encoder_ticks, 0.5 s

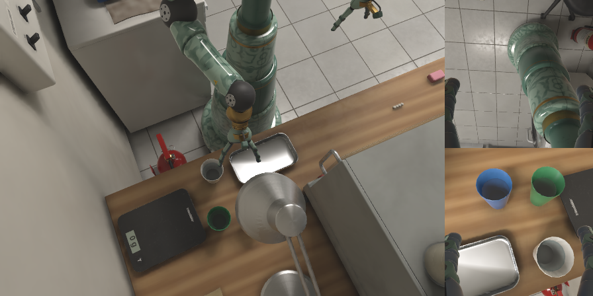R joints 17 26 -21 80 3 -58 124, 467 -273 195, 58 -24 -78, -24 -96 12, 83, tips 0 -50 96, 0 49 97. L joints 22 48 -49 129 48 -100 151, 251 147 267, 0 0 -100, 0 -100 0, 83, tips 0 50 96, 0 -49 97. Torso joints 703. Camera 663 -399 941, -31 13 -94, 40 92 -1
2246,2345,1807,2957,2088,1387,3457,83,0,-50,96,0,49,97,2298,2596,1488,3520,2596,908,3769,83,0,50,96,0,-49,97,703

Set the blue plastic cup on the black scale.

2266,2293,1847,2892,2051,1425,3539,83,0,-49,96,0,49,97,2295,2606,1493,3523,2600,913,3765,83,0,50,96,0,-49,97,703
